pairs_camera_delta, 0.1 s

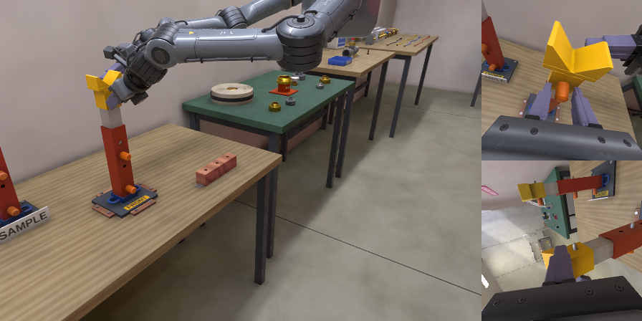R -393 -240 1008, -52 68 -51, 21 69 70, 0. L -341 -167 958, -62 26 74, 56 -52 65, 36. Base. Camera 629, 1 -89 -45

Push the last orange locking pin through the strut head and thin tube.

R: position x=+0 y=-1 z=+2 grip=+1 | L: position x=+2 y=+1 z=-1 | base forward=+0 left=+0 turn_left=+0.0
